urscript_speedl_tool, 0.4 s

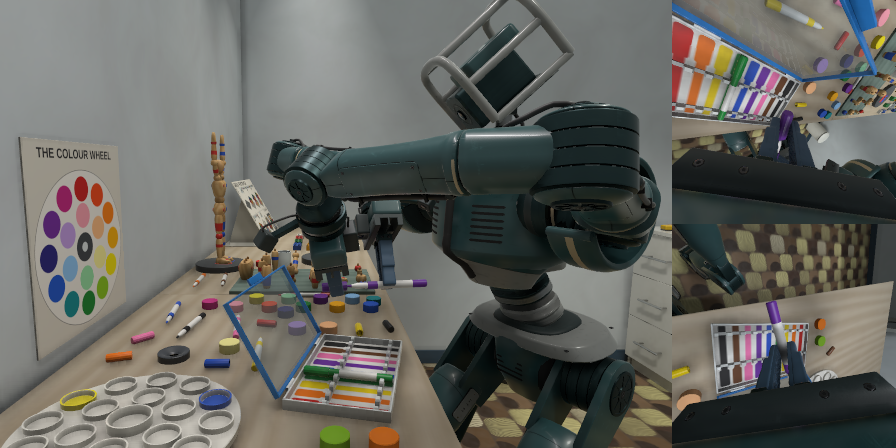R 85 183 699, 7 85 -52, 10 -53 -84, 11. L 1 185 681, 14 82 55, -12 -53 84, 14. Base. Camera 331, 0 13 99, 100 -1 0

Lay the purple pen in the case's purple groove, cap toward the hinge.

speedl(in_tool([-0.034, 0.000, 0.000, 0.00, 0.00, 0.00]), a=5) # right
rq_move(254) # right
speedl(in_tool([-0.035, -0.001, 0.008, 0.00, 0.00, 0.00]), a=5) # left
rq_move(255) # left
set_base([0.000, 0.000, 0.000])
